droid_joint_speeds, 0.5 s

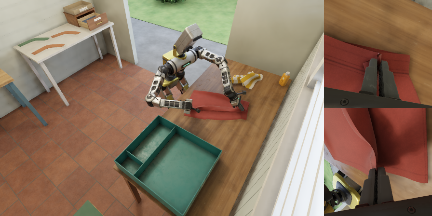R joints 71 60 -62 92 -59 101 4, 393 -238 53, -35 54 -77, 41 -65 -64, 2. L joints 103 -6 -124 44 -98 65 83, 685 61 46, 60 30 -75, 45 -89 0, 6. Torso joints 233. Base. Camera 1065 -1017 1180, -54 40 -74, 64 76 -5

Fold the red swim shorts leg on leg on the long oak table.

[-0.01, 0.03, 0.01, -0.02, -0.01, -0.02, 0.00, 1.00, -0.02, -0.02, 0.00, -0.04, 0.00, 0.00, -0.01, 0.93, 0.000, 0.000, 0.000, 0.000]
